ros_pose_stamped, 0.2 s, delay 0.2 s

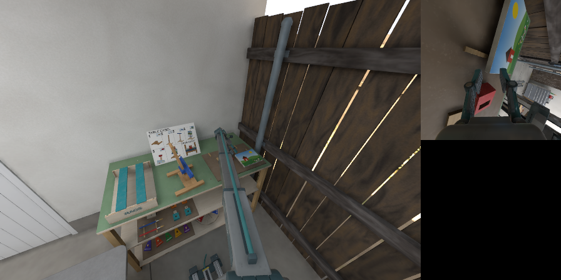R 849 -491 62, -58 -39 -72, -65 -32 69, 36. Base. Camera 35 132 856, 75 -36 -55, -43 -90 0
pose: {position: {x: 0.8492, y: -0.4911, z: 0.0620}, orientation: {x: 0.795, y: -0.475, z: -0.162, w: 0.339}}
gripper: {position: 0.0363}
base: {forward: 0.0000, left: 0.0000, turn_left: 0.000}

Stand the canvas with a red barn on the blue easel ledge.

pose: {position: {x: 0.8453, y: -0.4922, z: 0.0532}, orientation: {x: 0.797, y: -0.474, z: -0.162, w: 0.338}}
